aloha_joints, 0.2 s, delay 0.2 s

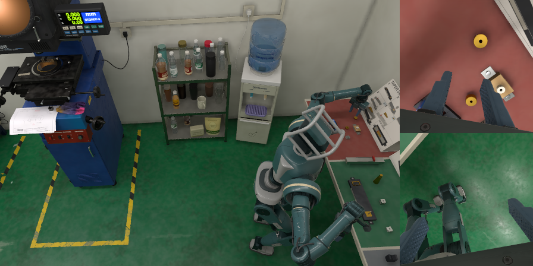R joints 13 94 25 135 -58 112 -116, 243 -332 212, 0 1 -100, -21 -98 -1, 110. L joints 63 76 -46 67 -103 103 39, 413 615 89, 0 0 -100, 80 -60 0, 40. Torso joints 336. Base. Camera -226 -1044 1654, -18 61 -77, 97 24 -3
[1.094, 1.335, -0.809, 1.165, -1.793, 1.801, 0.686, 0.36, 0.218, 1.641, 0.443, 2.354, -1.015, 1.962, -2.019, 1.00, 0.336, 0.000, 0.000, 0.000]

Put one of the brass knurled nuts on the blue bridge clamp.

[1.186, 1.161, -0.830, 0.856, -1.956, 1.747, 0.756, 0.36, 0.218, 1.641, 0.443, 2.354, -1.014, 1.963, -2.019, 1.00, 0.336, 0.000, 0.000, 0.000]
